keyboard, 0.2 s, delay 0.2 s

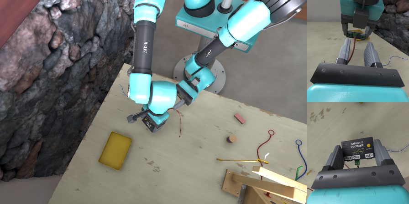R -65 658 147, -29 92 -27, -64 2 77, 69. L 25 652 224, -77 -9 -63, -64 4 77, 35. Camera 772, -8 94 33, 100 8 0

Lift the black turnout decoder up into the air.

R> r1 w1 x14 L> a10 r1 s9
